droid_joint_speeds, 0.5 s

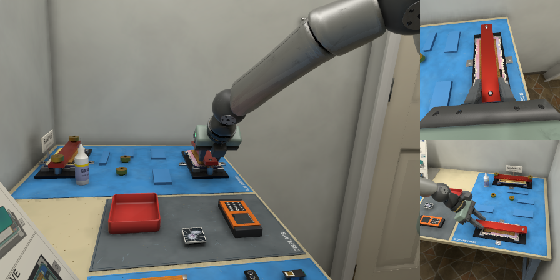R joints -11 56 -52 98 -3 23 -105, 534 -378 53, 0 -70 -71, -100 0 0, 35. Torso joints 462. Base. Camera 729 413 299, -23 -94 -24, -97 22 6

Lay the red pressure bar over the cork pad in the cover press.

[0.01, 0.03, 0.01, 0.00, 0.00, -0.03, 0.02, 1.00, 0.000, 0.000, 0.000, 0.000]
